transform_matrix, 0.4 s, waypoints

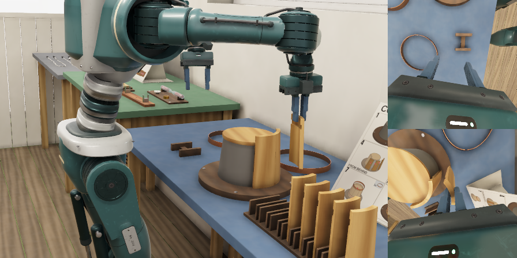R 509 -210 1010, 7 -1 -100, 97 -24 7, 12. L 401 219 1023, -4 -25 -97, -98 22 -1, 61. Base. Camera -355 -1211 1330, 45 85 -28, 89 -45 4
right matrix: 0.240 0.968 0.073 0.509 0.971 -0.240 -0.010 -0.210 0.008 0.073 -0.997 1.010; gripper: 0.012
left matrix: -0.215 -0.976 -0.044 0.401 -0.944 0.219 -0.246 0.219 0.250 -0.011 -0.968 1.023; gripper: 0.061
base: 0.000 0.000 0.000

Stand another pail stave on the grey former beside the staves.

right matrix: 0.023 0.996 0.082 0.498 1.000 -0.024 0.009 -0.145 0.011 0.082 -0.997 0.984; gripper: 0.000
left matrix: -0.215 -0.976 -0.044 0.401 -0.944 0.219 -0.247 0.219 0.251 -0.011 -0.968 1.023
